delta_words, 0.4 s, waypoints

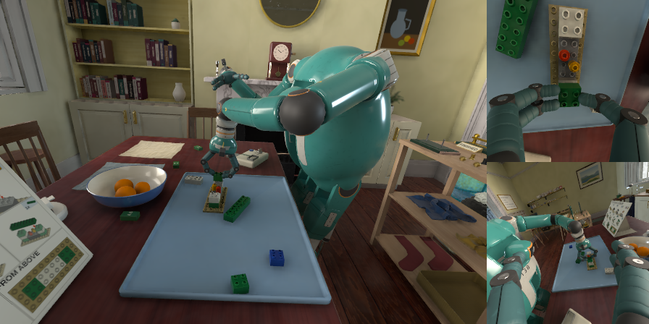R -55 52 1073, 13 11 -98, -95 28 -10, 126, tips 0 -75 146, 12 74 147, -12 74 147. L -68 350 740, -12 99 2, -99 -12 2, 25, tips 0 23 131, 12 -18 131, -12 -19 131. Base. Camera 427, 2 37 93, 100 -5 0

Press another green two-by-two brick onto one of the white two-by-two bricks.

R right 0 L down 2 near 1 tipleft 1 close 15t500480487i500515493m500514493 B500500500
